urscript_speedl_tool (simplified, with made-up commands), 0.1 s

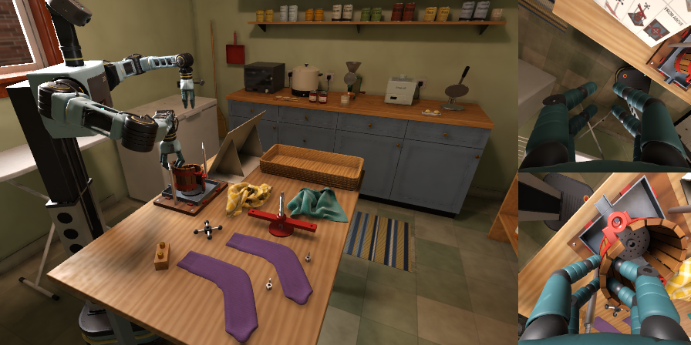R -370 564 1110, 0 100 -1, 90 0 44, 2, tips 19 -9 129, 19 9 130, -19 9 131, -19 -9 131. L -370 396 1521, 0 100 0, 11 0 -99, 20, tips 18 18 131, 19 -18 131, -19 -18 131, -19 18 131. Base. Camera 725, 0 47 88, 100 0 0

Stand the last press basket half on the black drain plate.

right: speedl(in_tool([0.000, 0.000, 0.000, 0.00, 0.00, 0.00]), a=5)
right: rq_move(255)
right: set_thumb([0.000, 0.000, 0.000])
right: set_index([0.000, 0.000, 0.000])
right: set_middle([0.000, 0.000, 0.000])
right: set_ring([0.000, 0.000, 0.000])
left: speedl(in_tool([0.000, 0.000, 0.000, 0.00, 0.00, 0.00]), a=5)
left: rq_move(208)
left: set_thumb([0.000, 0.000, 0.000])
left: set_index([0.000, 0.000, 0.000])
left: set_middle([0.000, 0.000, 0.000])
left: set_ring([0.000, 0.000, 0.000])
set_base([0.000, 0.000, 0.00])
